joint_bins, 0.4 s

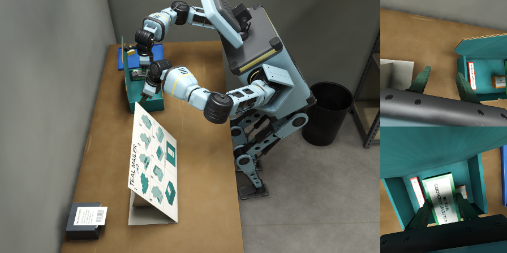R joints 138 14 -93 72 -83 91 -122, 610 -57 130, 15 0 -99, 0 -100 0, 54. L joints 147 40 -100 96 -90 72 -135, 623 184 177, 49 -12 -86, -22 -97 1, 56. Torso joints 340. Base. Camera 524 1439 1323, -6 -68 -74, -99 13 -4

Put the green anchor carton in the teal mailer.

102 110 120 109 120 114 126 118 128 128 128 129 128 128 128 129 128 128 128 128
